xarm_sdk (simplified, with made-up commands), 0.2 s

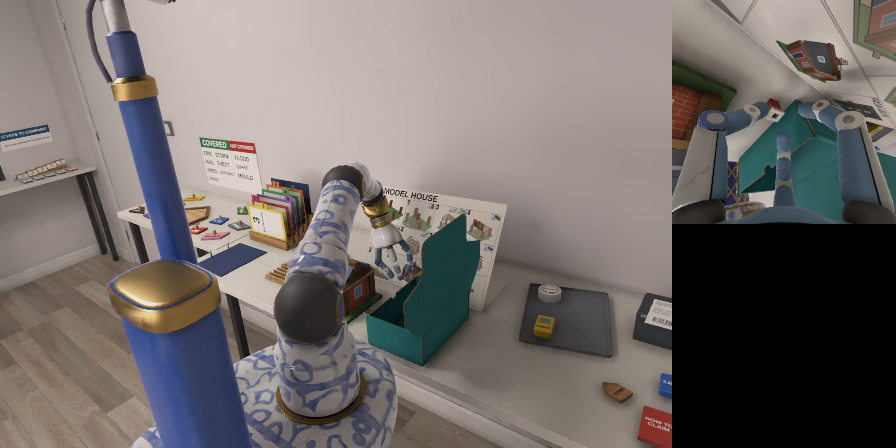R 613 216 882, 0 -33 -94, 17 -93 33, 41, tips 0 -29 147, 24 14 147, -25 14 147. Base. Camera -365 -490 1548, 67 64 -38, 66 -75 -10
arm.set_servo_cartesian([612.6, 216.0, 882.4, 160.8, 3.2, 9.0])
arm.set_gripper_position(242)
arm.move_thumb(0.0, -28.5, 146.7)
arm.move_index(24.2, 13.9, 146.8)
arm.move_middle(-24.8, 13.8, 146.9)
base.move(0.0, 0.0, 0.0)

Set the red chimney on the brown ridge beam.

arm.set_servo_cartesian([603.5, 212.2, 869.1, 159.8, 3.7, 3.9])
arm.move_thumb(0.0, -28.1, 146.4)
arm.move_index(24.5, 13.9, 146.7)
arm.move_middle(-24.7, 13.8, 147.0)
base.move(0.0, 0.1, 0.0)
